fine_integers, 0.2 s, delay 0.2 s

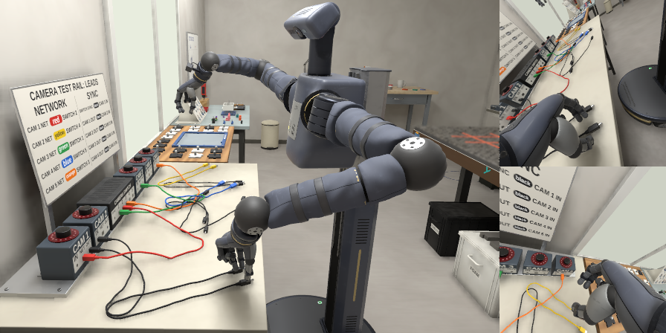R 494 -358 298, 4 6 -100, 82 -58 0, 34, tips 15 22 124, 23 71 125, 6 71 125, -10 40 66, -21 39 59. L 306 397 43, -6 -2 -100, -36 93 0, 34, tips 15 -22 124, 23 -71 125, 7 -71 125, -10 -40 66, -21 -39 60. Base. Camera 356 1141 544, -8 -95 -31, -100 8 1
49401,-35841,29813,-27608,-14301,-1011,3396,1458,2204,12409,2342,7086,12511,588,7112,12503,-1003,3993,6579,-2099,3915,5924,30592,39703,4327,5685,-30213,127,3395,1476,-2235,12421,2350,-7131,12529,663,-7129,12536,-1013,-3995,6588,-2119,-3887,5987,0,0,0

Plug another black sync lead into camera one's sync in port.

49426,-35858,29813,-27607,-14300,-1011,3376,1463,2205,12409,2360,7135,12510,590,7106,12506,-1010,3992,6557,-2151,3933,5859,30605,39499,3702,5815,-30193,131,2860,1476,-2735,12421,2350,-6631,12529,663,-6629,12536,-1021,-4007,6573,-2123,-3965,5931,1,0,0
